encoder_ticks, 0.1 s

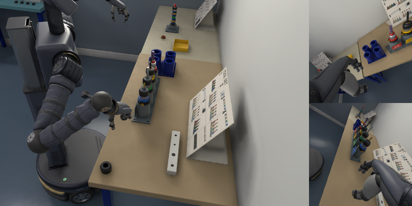R joints 132 128 -95 124 109 -99 -35, 245 -461 165, 0 0 -100, 76 65 0, 60, tips 14 9 124, 24 84 125, 6 85 125, -10 41 66, -21 39 60. L joints -31 102 67 123 100 -81 31, 419 299 303, 0 0 -100, -96 26 0, 46, tips 15 -16 124, 24 -77 125, 6 -78 125, -10 -40 66, -21 -39 59. Torso joints 600. Base. Camera 107 -1230 937, 28 71 -65, 95 -31 6
3552,3509,964,3457,3293,923,1648,60,14,9,124,24,84,125,6,85,125,-10,41,66,-21,39,60,1691,3213,2811,3447,3188,1132,2404,46,15,-16,124,24,-77,125,6,-78,125,-10,-40,66,-21,-39,59,600,0,0,2048

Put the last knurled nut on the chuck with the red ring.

3437,3531,996,3362,3341,912,1431,60,15,9,124,24,84,125,6,85,125,-10,40,65,-21,39,60,1691,3213,2811,3447,3188,1132,2404,47,15,-16,124,24,-77,125,6,-78,125,-10,-40,66,-21,-39,59,600,0,0,2048
